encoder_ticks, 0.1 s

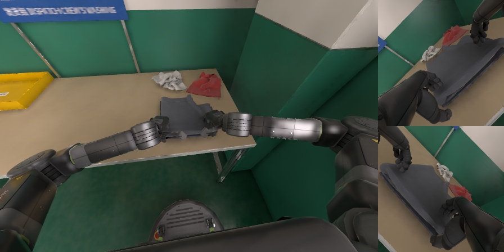R joints 73 56 -86 129 -151 69 -110, 451 -162 68, 15 0 -99, 96 21 15, 60, tips 15 9 124, 21 85 125, 4 84 125, -13 85 121, -27 87 109. L joints 60 31 -73 123 21 -89 68, 449 44 67, 15 0 -99, -97 20 -15, 60, tips 15 -9 124, 21 -84 125, 4 -84 125, -13 -85 122, -27 -87 109. Torso joints 263. Base. Head -8 48. Camera 102 -12 545, 61 -9 -79, -14 -99 1
2874,2680,1067,3513,329,2829,797,60,15,9,124,21,85,125,4,84,125,-13,85,121,-27,87,109,2734,2395,1212,3442,2284,1035,2819,60,15,-9,124,21,-84,125,4,-84,125,-13,-85,122,-27,-87,109,263,0,0,2048,1957,2593

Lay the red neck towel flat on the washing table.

2878,2680,1069,3518,346,2835,795,61,15,9,124,21,85,125,4,84,125,-13,85,121,-27,87,109,2734,2394,1215,3447,2292,1026,2819,60,15,-8,124,21,-85,125,4,-85,125,-12,-85,121,-28,-86,109,262,0,0,2048,1958,2593
